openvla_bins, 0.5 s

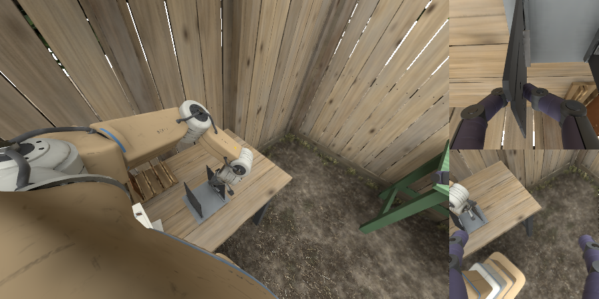R 341 36 183, -9 2 100, 100 2 9, 126, tips 0 -74 146, 0 74 147. L -47 147 743, -29 27 92, -80 47 -38, 0, tips 0 4 145, 0 -9 146. Base. Head 36 46. Camera 771, 0 -69 -72

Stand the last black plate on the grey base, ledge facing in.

128 128 128 128 128 128 255 128 128 128 128 128 128 127 130 131 129 130 126 0 128 129 129 128 128 128 128 128 128 128 128
